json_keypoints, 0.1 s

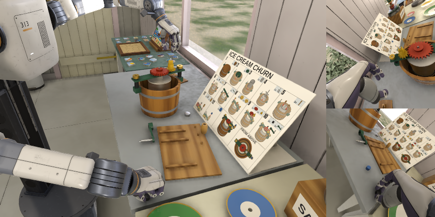R 615 -363 788, 3 6 -100, 55 83 6, 9, tips 15 33 125, 24 56 126, 6 58 126, -10 40 64, -21 39 57. L 591 319 1012, 0 0 -100, -91 41 0, 34, tips 15 -22 124, 24 -71 125, 6 -71 126, -10 -40 66, -22 -39 59. Base. Camera 724 -758 1341, -13 84 -53, 99 15 0
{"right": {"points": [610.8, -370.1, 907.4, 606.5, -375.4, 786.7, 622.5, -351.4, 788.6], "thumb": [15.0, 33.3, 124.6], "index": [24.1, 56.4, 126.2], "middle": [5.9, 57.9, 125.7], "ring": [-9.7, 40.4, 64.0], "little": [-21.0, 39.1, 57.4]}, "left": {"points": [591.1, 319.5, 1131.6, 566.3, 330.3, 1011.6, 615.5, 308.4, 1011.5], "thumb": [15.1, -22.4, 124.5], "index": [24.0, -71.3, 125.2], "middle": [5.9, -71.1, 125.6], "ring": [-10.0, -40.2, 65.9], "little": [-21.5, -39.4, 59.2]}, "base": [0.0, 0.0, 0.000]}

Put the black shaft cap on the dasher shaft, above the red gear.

{"right": {"points": [610.5, -363.6, 939.2, 608.7, -365.2, 818.8, 619.7, -348.5, 820.1], "thumb": [16.3, 43.3, 122.0], "index": [23.0, 50.8, 124.4], "middle": [5.7, 54.7, 124.4], "ring": [-9.7, 40.4, 61.1], "little": [-20.0, 39.6, 55.1]}, "left": {"points": [591.1, 319.8, 1131.7, 566.1, 330.6, 1011.7, 615.7, 308.6, 1011.7], "thumb": [15.2, -22.1, 124.5], "index": [23.9, -71.5, 125.2], "middle": [5.9, -71.3, 125.7], "ring": [-10.0, -40.2, 65.6], "little": [-21.0, -39.5, 58.7]}, "base": [0.0, -0.1, 0.000]}
